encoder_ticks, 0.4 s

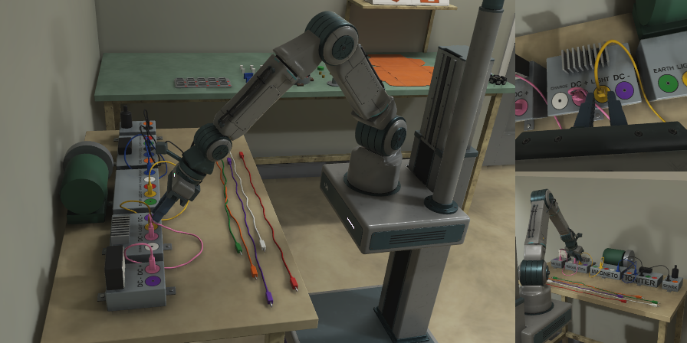R joints -29 36 -17 103 -6 9 31, 680 142 887, 58 -1 -81, -10 -99 -6, 19. Torso joints 458. Base. Camera 715 1209 1580, -22 -85 -48, -97 22 5
1713,2452,1850,3220,1979,2147,2398,19,458,0,0,2048

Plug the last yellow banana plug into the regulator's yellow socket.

1804,2377,1946,3198,2077,2319,2422,19,458,0,0,2048
